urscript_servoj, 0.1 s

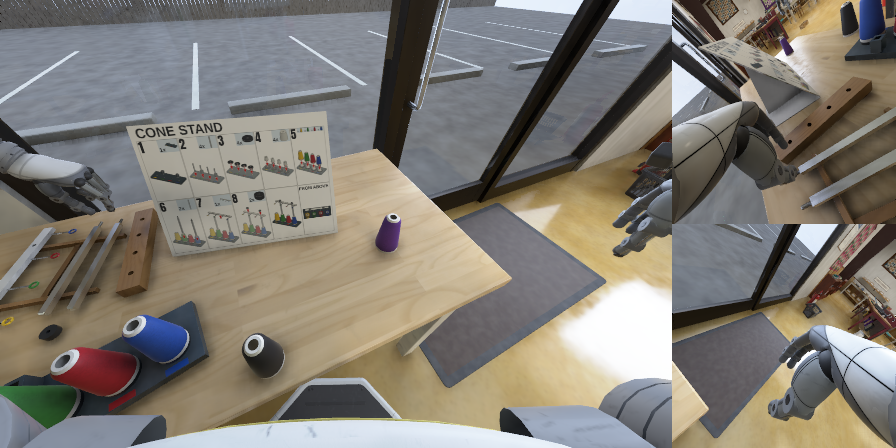R joints 106 127 -91 133 -105 87 -104, 365 -497 180, -1 0 -100, 64 -77 0, 60, tips 12 12 134, 26 89 136, 7 89 135, -11 43 71. L joints 77 91 -107 59 -20 82 67, 542 583 86, 1 -6 -100, -21 98 -6, 17, tips 15 -27 134, 16 -73 136, 7 -47 80, -11 -43 71. Torso joints 579. Base. Camera 132 0 476, 67 -1 -74, -2 -100 0
servoj([1.8433, 2.2167, -1.5928, 2.3200, -1.8284, 1.5188, -1.8237]) # right
rq_move(106) # right
set_thumb([0.012, 0.012, 0.134]) # right
set_index([0.026, 0.089, 0.136]) # right
set_middle([0.007, 0.089, 0.135]) # right
set_ring([-0.011, 0.043, 0.071]) # right
servoj([1.3384, 1.5867, -1.8639, 1.0361, -0.3458, 1.4228, 1.1764]) # left
rq_move(213) # left
set_thumb([0.015, -0.027, 0.134]) # left
set_index([0.016, -0.073, 0.136]) # left
set_middle([0.007, -0.047, 0.080]) # left
set_ring([-0.011, -0.043, 0.071]) # left
set_torso([0.579])
set_base([0.000, 0.000, 0.0000])

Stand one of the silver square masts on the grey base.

set_thumb([0.012, 0.013, 0.134]) # right
servoj([1.3013, 1.5765, -1.8614, 1.0387, -0.3315, 1.3908, 1.1477]) # left
rq_move(216) # left
set_index([0.016, -0.071, 0.136]) # left
set_middle([0.007, -0.046, 0.080]) # left
set_base([0.000, 0.000, -0.0006])
